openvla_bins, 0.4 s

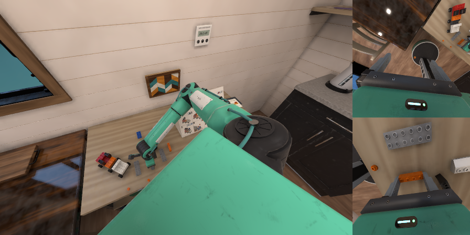R -164 299 774, 0 66 75, -39 -69 61, 63. L -502 279 148, 0 66 75, 70 -54 48, 110. Base. Head -46 49. Camera 797, 0 -66 -75

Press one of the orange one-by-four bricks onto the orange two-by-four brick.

121 121 119 128 131 131 116 128 128 128 128 128 128 255 128 128 128 128 128
